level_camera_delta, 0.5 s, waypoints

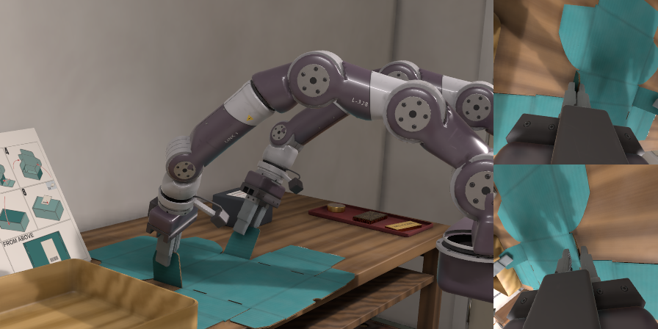R 17 446 1607, -38 90 -23, 56 42 71, 21. L -131 442 1382, -15 91 38, 49 -26 83, 6. Base. Camera 503, 1 18 98, 100 -5 0

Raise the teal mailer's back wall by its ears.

R503503502499500500479 L500501500500500500494 B500500500
